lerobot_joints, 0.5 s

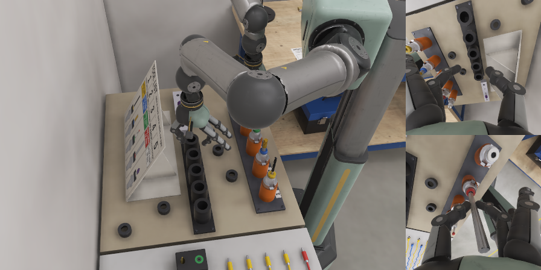R joints 101 4 -110 134 -69 1 -14, 257 -25 1062, -7 -7 -100, -62 -78 10, 6, tips 0 -13 144, 23 87 141, 0 11 146, -23 79 145. L joints 123 56 -126 128 -73 10 -22, 416 282 1135, -2 -1 -100, 100 0 -2, 46, tips 0 33 145, 23 -103 129, 0 -31 147, -23 -102 129. Torso joints 905. Base. Camera 289 984 1951, 9 -66 -74, -99 -15 1
{"right_j1.pos": 101.2, "right_j2.pos": 3.5, "right_j3.pos": -109.6, "right_j4.pos": 133.7, "right_j5.pos": -69.3, "right_j6.pos": 0.9, "right_j7.pos": -14.2, "right_grip.pos": 5, "right_thumb_x.pos": 0.0, "right_thumb_y.pos": -13.2, "right_thumb_z.pos": 144.5, "right_index_x.pos": 23.0, "right_index_y.pos": 87.2, "right_index_z.pos": 141.1, "right_middle_x.pos": 0.0, "right_middle_y.pos": 10.7, "right_middle_z.pos": 146.2, "right_ring_x.pos": -23.0, "right_ring_y.pos": 78.8, "right_ring_z.pos": 145.1, "left_j1.pos": 123.3, "left_j2.pos": 55.5, "left_j3.pos": -126.3, "left_j4.pos": 128.0, "left_j5.pos": -72.8, "left_j6.pos": 10.3, "left_j7.pos": -22.1, "left_grip.pos": 37, "left_thumb_x.pos": 0.0, "left_thumb_y.pos": 32.7, "left_thumb_z.pos": 145.1, "left_index_x.pos": 23.0, "left_index_y.pos": -102.7, "left_index_z.pos": 129.1, "left_middle_x.pos": 0.0, "left_middle_y.pos": -31.2, "left_middle_z.pos": 146.8, "left_ring_x.pos": -23.0, "left_ring_y.pos": -102.1, "left_ring_z.pos": 129.1, "t1.pos": 905.0, "forward.pos": 0.0, "left.pos": 0.0, "turn_left.pos": 0.0}

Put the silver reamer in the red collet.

{"right_j1.pos": 100.5, "right_j2.pos": 2.6, "right_j3.pos": -110.4, "right_j4.pos": 131.6, "right_j5.pos": -69.6, "right_j6.pos": 2.4, "right_j7.pos": -15.9, "right_grip.pos": 0, "right_thumb_x.pos": 0.0, "right_thumb_y.pos": -1.5, "right_thumb_z.pos": 139.2, "right_index_x.pos": 23.0, "right_index_y.pos": 87.1, "right_index_z.pos": 141.2, "right_middle_x.pos": 0.0, "right_middle_y.pos": -8.2, "right_middle_z.pos": 136.9, "right_ring_x.pos": -23.0, "right_ring_y.pos": 78.4, "right_ring_z.pos": 145.2, "left_j1.pos": 123.3, "left_j2.pos": 55.5, "left_j3.pos": -126.2, "left_j4.pos": 128.0, "left_j5.pos": -72.8, "left_j6.pos": 10.3, "left_j7.pos": -22.1, "left_grip.pos": 37, "left_thumb_x.pos": 0.0, "left_thumb_y.pos": 32.3, "left_thumb_z.pos": 145.1, "left_index_x.pos": 23.0, "left_index_y.pos": -102.6, "left_index_z.pos": 129.2, "left_middle_x.pos": 0.0, "left_middle_y.pos": -31.7, "left_middle_z.pos": 146.2, "left_ring_x.pos": -23.0, "left_ring_y.pos": -101.8, "left_ring_z.pos": 129.6, "t1.pos": 905.0, "forward.pos": -0.1, "left.pos": 0.1, "turn_left.pos": 0.0}
